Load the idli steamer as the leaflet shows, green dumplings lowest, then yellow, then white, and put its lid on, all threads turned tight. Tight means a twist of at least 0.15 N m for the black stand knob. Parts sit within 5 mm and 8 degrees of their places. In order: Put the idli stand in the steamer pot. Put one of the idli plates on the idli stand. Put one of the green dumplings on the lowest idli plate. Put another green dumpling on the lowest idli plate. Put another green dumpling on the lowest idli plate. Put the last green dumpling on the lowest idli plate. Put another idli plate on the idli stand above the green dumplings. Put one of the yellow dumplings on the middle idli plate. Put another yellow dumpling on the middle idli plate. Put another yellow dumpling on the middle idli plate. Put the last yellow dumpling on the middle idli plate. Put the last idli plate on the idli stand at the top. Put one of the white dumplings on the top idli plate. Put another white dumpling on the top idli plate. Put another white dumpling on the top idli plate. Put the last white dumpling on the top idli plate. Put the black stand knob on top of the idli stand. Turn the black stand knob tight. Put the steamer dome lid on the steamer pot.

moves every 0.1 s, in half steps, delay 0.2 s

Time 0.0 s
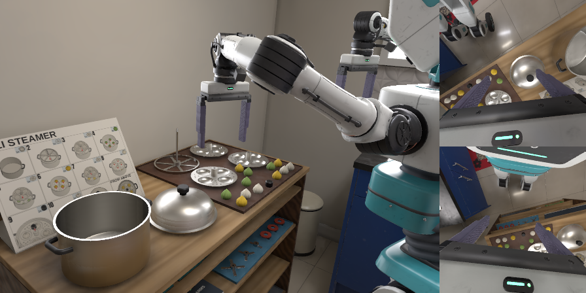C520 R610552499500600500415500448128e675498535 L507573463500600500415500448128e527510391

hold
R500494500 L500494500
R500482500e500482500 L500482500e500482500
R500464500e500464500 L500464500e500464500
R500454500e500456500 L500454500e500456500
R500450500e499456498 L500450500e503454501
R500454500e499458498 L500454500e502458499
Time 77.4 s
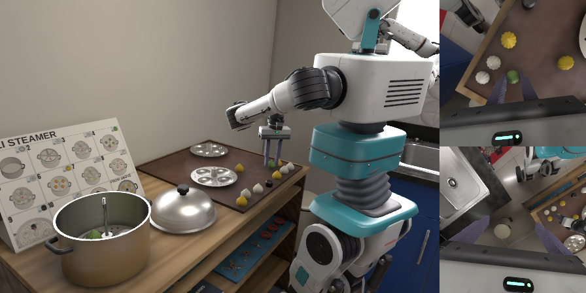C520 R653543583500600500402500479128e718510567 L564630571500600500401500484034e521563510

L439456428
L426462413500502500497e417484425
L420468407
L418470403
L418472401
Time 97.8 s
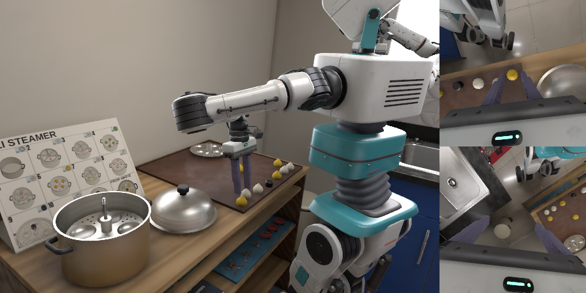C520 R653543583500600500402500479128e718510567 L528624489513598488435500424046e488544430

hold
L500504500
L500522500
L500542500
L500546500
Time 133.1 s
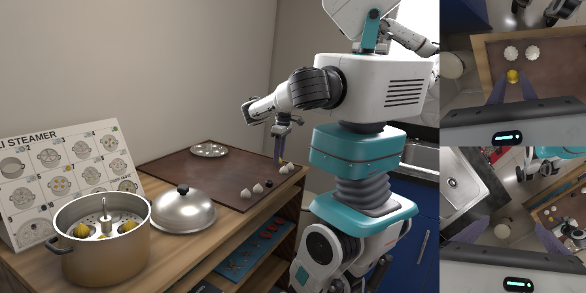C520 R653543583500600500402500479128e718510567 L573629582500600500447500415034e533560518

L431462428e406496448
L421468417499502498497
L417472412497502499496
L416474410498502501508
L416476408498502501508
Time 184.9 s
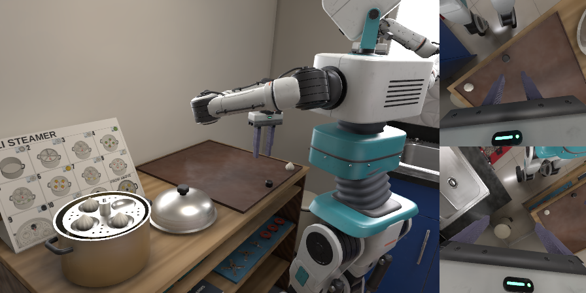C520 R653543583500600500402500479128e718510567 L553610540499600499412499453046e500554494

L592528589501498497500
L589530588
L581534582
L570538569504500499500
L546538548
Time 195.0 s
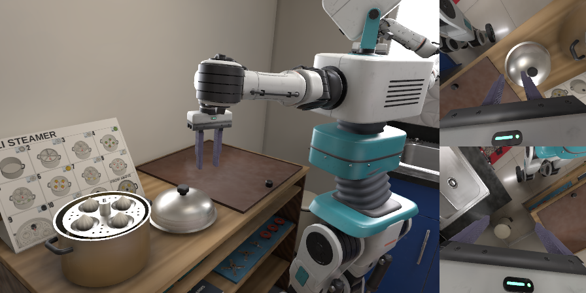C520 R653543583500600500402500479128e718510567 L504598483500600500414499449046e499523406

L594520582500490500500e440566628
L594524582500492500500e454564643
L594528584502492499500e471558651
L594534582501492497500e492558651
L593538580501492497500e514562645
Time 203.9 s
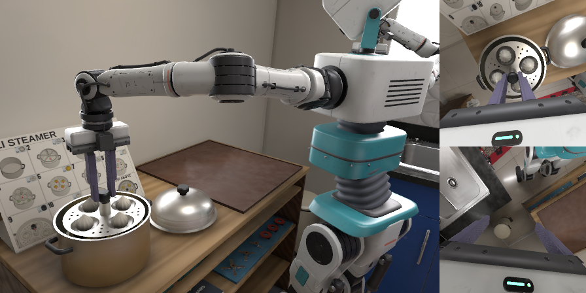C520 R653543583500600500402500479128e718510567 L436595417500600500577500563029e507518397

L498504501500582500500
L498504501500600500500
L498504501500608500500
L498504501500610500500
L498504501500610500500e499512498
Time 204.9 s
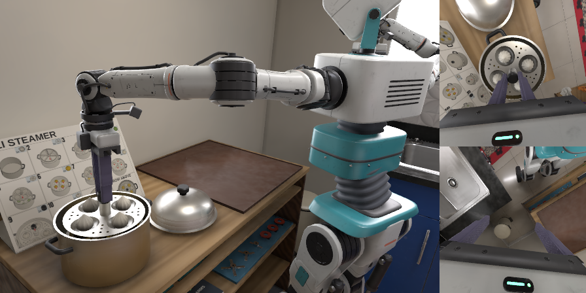C520 R654543583500600500402500479128e718510567 L436595417500600500545500411029e508520396

L496504501500610500500
L496504501500610500500
L497504503500610500500
L497504503500610500500
L497504503500610500500e496508501
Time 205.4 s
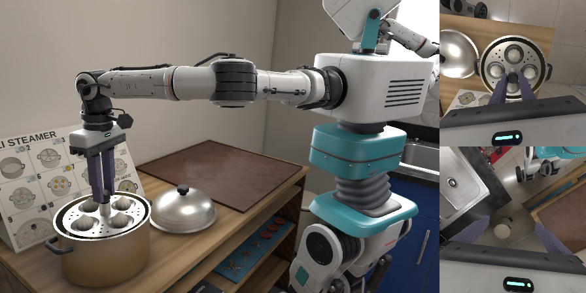C520 R653543583500600500402500479128e718510567 L436595417500600500437500422029e508520396

L497504503500610500500
L497504503500610500500
L498504505500610500500
L498504505500610500500
L498504505502612499500
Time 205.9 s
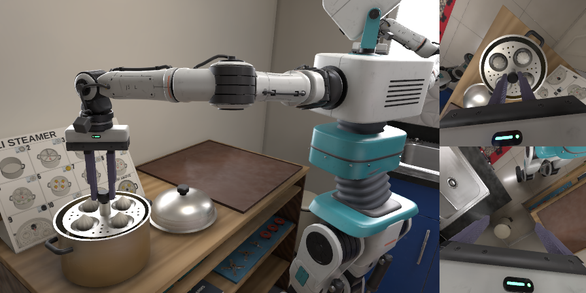C520 R653543583500600500402500479128e718510567 L436595417500600500400500504029e508521396

L498504505502612499500e500510500
L499504504500610500500
L499504504500610500500
L499504504502608499500
L499504504500592500500
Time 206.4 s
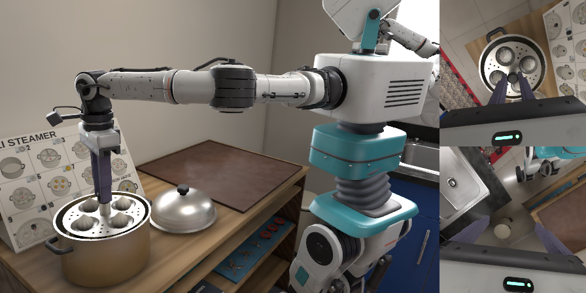C520 R653543583500600500402500479128e718510567 L436595417500600500462500593029e508522396

L499504503500570500500
L499504503502540499500
hold
hold
L499504503500502500510
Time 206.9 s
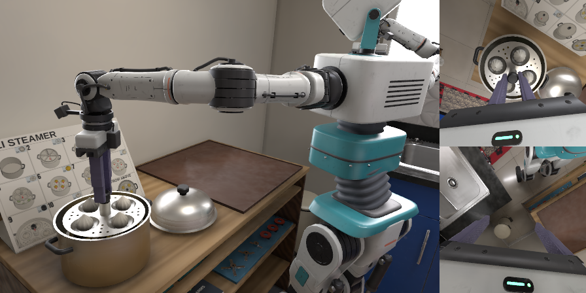C520 R653543583500600500402500479128e718510567 L436595417500600500504500600029e508522396

L499504503500502500509
hold
hold
hold
hold
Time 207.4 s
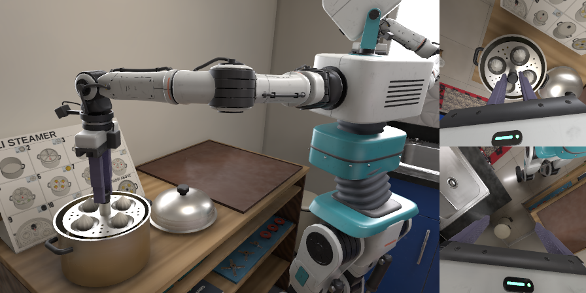C520 R653543583500600500402500479128e718510567 L436595417500600500505500600038e508522396

L500498500500494500500
L500498500500470500500
L500498500500444500500
L500498500500416500500
L500498500500396500500e498502501
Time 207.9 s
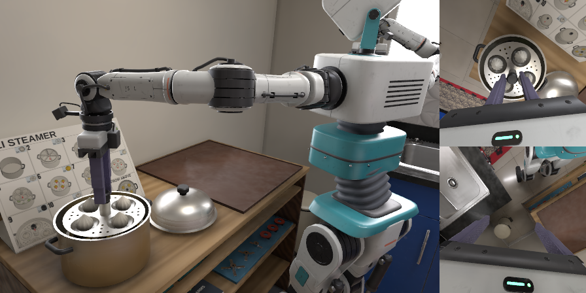C520 R653543583500600500402500479128e718510567 L436595417500600500482500598038e508522396

L500500500500390500500
L500502500500388500500
L502500499500388500500
L500500500500388500500
L500500500500388500500
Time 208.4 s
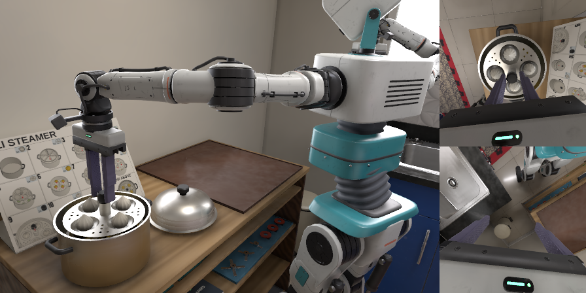C520 R653543583500600500402500479128e718510567 L436595417500600500406500535038e508521396

L500500500500388500500e498502501
L500500500500388500500
L500500500500388500500
L500500500500388500500
L500500500500388500500
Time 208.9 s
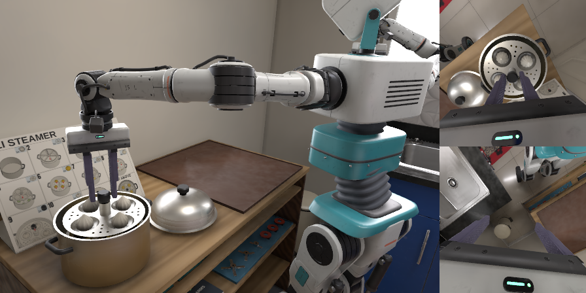C520 R653543583500600500402500479128e718510567 L436595417500600500424500434038e508521396

L500500500500388500500
L500500500500388500500e498500501
L500500500500388500500
L500500500502388499500
L500500500500388500500
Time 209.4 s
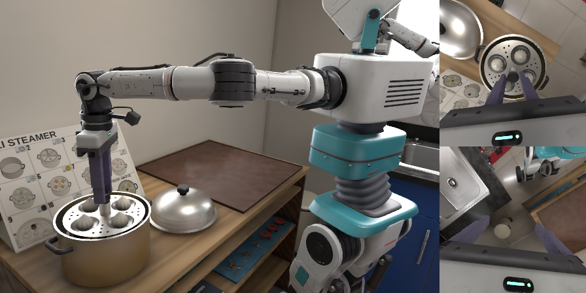C520 R653543583500600500402500479128e718510567 L436595417500600500522500402038e508520396

L500500500500388500500
L501500502500388500500e500500500
L500500500500386500500
L500500500500388500500
L500500500500388500500
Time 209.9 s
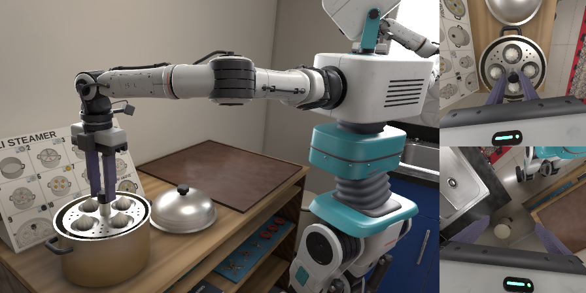C520 R653543583500600500402500479128e718510567 L436595417500600500599500483038e507519397

L500500500500388500500
L500500500500390500500
L500500500500406500500e502500499
L500500500501430502500
L500500500500460500500
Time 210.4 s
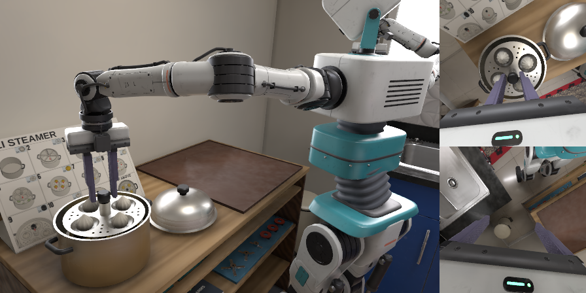C520 R653543583500600500402500479128e718510567 L436595417500600500574500568038e507518397

hold
hold
hold
L500500500500502500497
hold
hold
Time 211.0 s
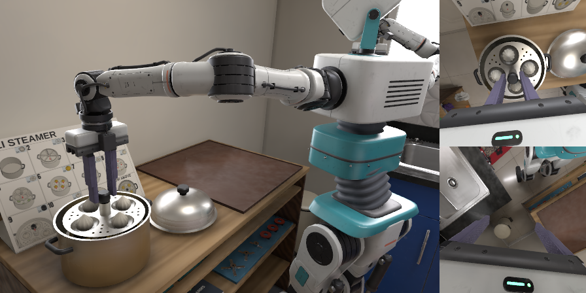C520 R653543583500600500402500479128e718510567 L436595417500600500561500579038e507518397

hold
L500500500500500500497
hold
L500500500500500500497
hold
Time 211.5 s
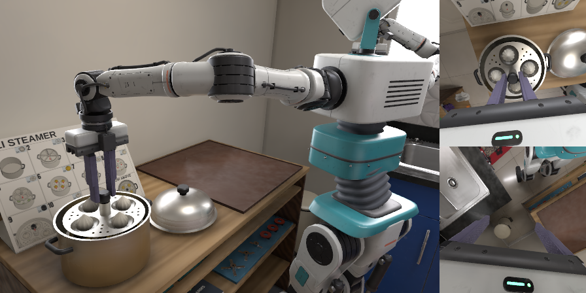C520 R653543583500600500402500479128e718510567 L436595417500600500561500579030e507518397

L500500500500500500497
hold
L500500500500504500500
L500500500500528500500
L500502500500556500500
L500502500501584502500
L500502500501604502500
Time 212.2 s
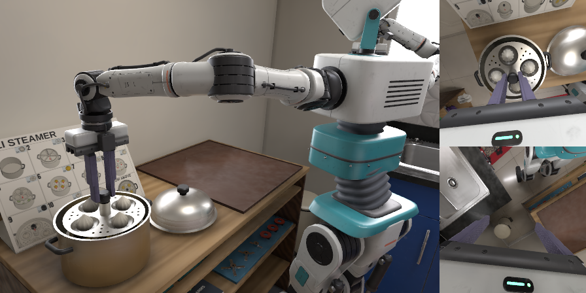C520 R653543583500600500402500479128e718510567 L436595417500600500572500569029e507518397

L499502498500610500500
L499502498500612500500
L497502499500612500500
L497502499498612501500e499510498
L497502499501612502500
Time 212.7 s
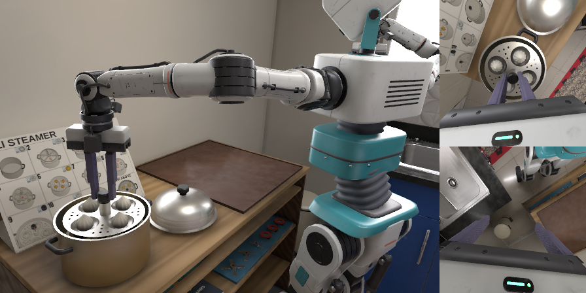C520 R653543583500600500402500479128e718510567 L436595417500600500597500477029e507518397

L497502499501614502500
L496502499500614500500
L496502499500612500500
L496502501501612502500
L496502501501612502500
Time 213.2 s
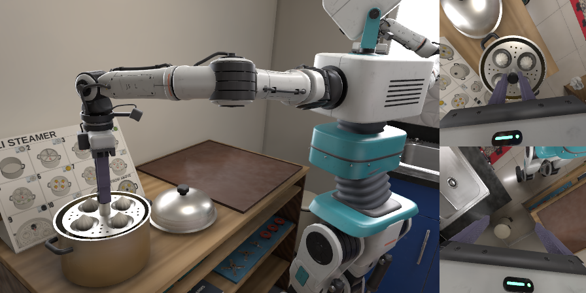C520 R653543583500600500402500479128e718510567 L436595417501600500526500403029e507520396

L497502503501612502500
L497502503500612500500e500508500
L498502505500614500500
L498502505500614500500
L498502505503612501500
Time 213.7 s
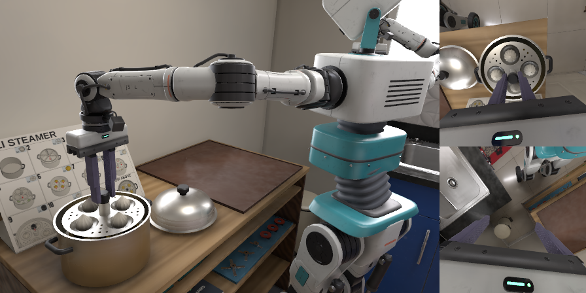C520 R653543583500600500402500479128e718510567 L436595416500600500428500431029e508521396

L500502506502612499500
L500502506500614500500
L500502506500614500500e500506500
L500502506502612499500
L501502504502612499500
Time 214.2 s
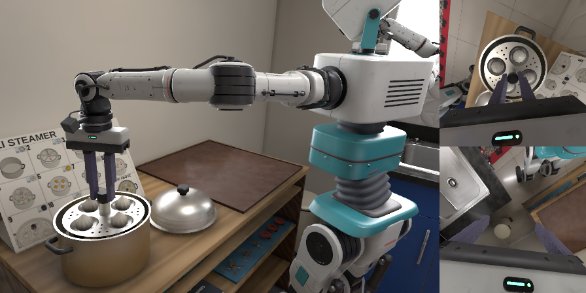C520 R653543583500600500402500479128e718510567 L436595417500600499405500531029e508521396

L501502504502614499500
L503502503500610500500
L503502503500594500500
L503502503502572499500
L503502501501540497500
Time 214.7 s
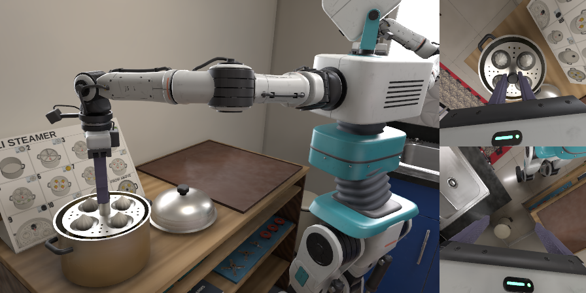C520 R653543583500600500402500479128e718510567 L435595417499600500479500598029e508522396

hold
hold
L503502501500500500509
hold
hold
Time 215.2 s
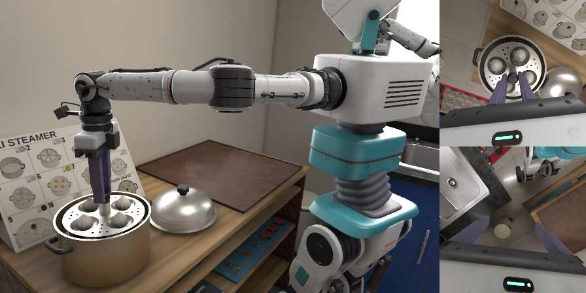C520 R653543583500600500402500479128e718510567 L435595417500600500505500600029e508522396

hold
hold
hold
L500500500500494500500
L500498500500470500500e501508497
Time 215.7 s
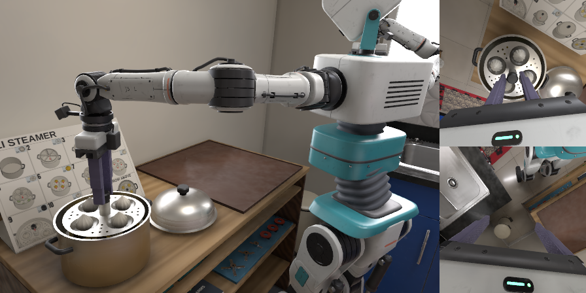C520 R653543583500600500402500479128e718510567 L436596417500600500505500600038e508522396

L500498500500442500500
L500500500500416500500
L502500499499398498500
L500498500500390500500
L500500500500388500500
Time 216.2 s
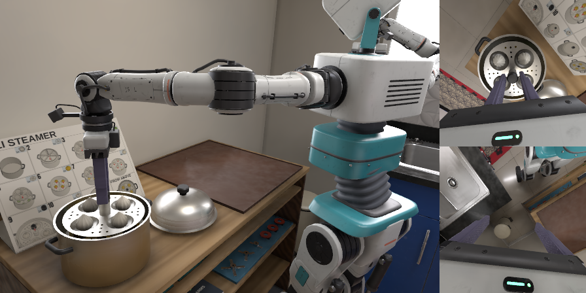C520 R653543583500600500402500479128e718510567 L436596417500600500456500590038e508522396

L500500500500386500500
L500500500500386500500
L500500500500388500500
L500500500500388500500e500500500
L500500500500388500500
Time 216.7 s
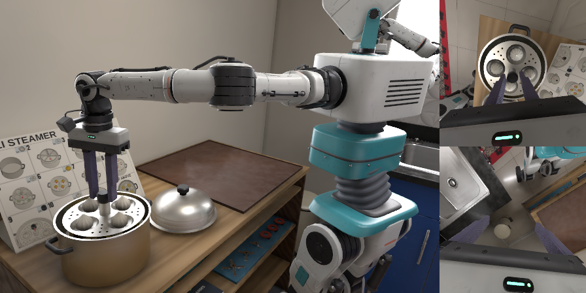C520 R653543583500600500402500479128e718510567 L436595417500600500400500493038e508521396

L500500500500388500500
L500500500500388500500
L500500500502388499500
L500500500502388499500e496502501
L500500500500388500500
